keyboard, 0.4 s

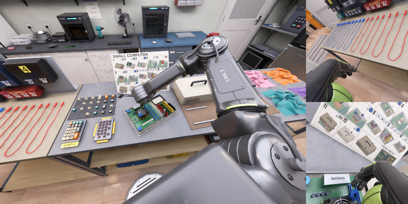R -60 493 418, 1 100 0, 4 0 100, 28, tips 15 25 124, 24 68 125, 6 68 125, -10 40 66, -21 39 59. L -566 356 -11, 1 100 0, 89 -1 -46, 96, tips 15 12 123, 21 -106 124, 4 -106 125, -13 -107 122, -28 -104 102. Base. Head -28 48. Camera 575, 0 74 67, 100 0 0

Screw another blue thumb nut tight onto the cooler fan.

R> s1 k1 q46 L> d1
